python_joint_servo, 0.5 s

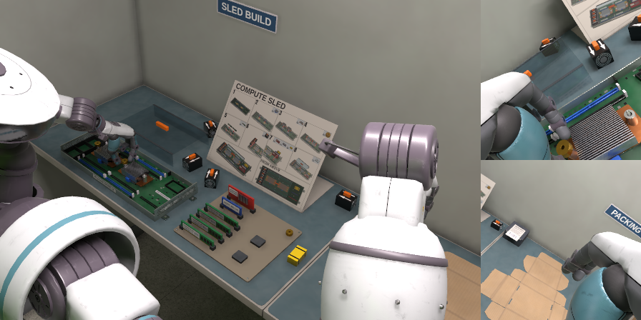R joints 2 81 62 119 90 -103 21, 429 -544 531, 0 0 -100, 100 0 0, 119, tips 21 -14 152, 30 130 154, 6 130 155. L joints 111 82 -122 115 45 -40 58, 602 461 57, 1 1 -100, -100 -1 -1, 8, tips 13 -38 153, 31 -78 154, 9 -56 92. Torso joints 528. Base. Camera -206 -756 1133, 60 52 -60, 67 -75 2
right.servo_j([0.041, 1.410, 1.083, 2.077, 1.575, -1.797, 0.370])
right.gripper.move(0.119)
right.move_thumb(0.021, -0.014, 0.152)
right.move_index(0.030, 0.130, 0.154)
right.move_middle(0.006, 0.130, 0.155)
left.servo_j([1.939, 1.425, -2.121, 2.005, 0.779, -0.698, 1.005])
left.gripper.move(0.008)
left.move_thumb(0.013, -0.038, 0.153)
left.move_index(0.031, -0.078, 0.154)
left.move_middle(0.009, -0.056, 0.092)
torso.move(0.528)
base.move(0.000, 0.000, 0.000)

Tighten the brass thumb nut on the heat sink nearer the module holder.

right.servo_j([0.041, 1.409, 1.083, 2.076, 1.575, -1.797, 0.369])
left.servo_j([1.940, 1.423, -2.122, 2.004, 0.791, -0.689, 0.993])
left.gripper.move(0.000)
left.move_thumb(0.021, -0.050, 0.150)
left.move_index(0.025, -0.066, 0.152)
left.move_middle(0.009, -0.056, 0.091)
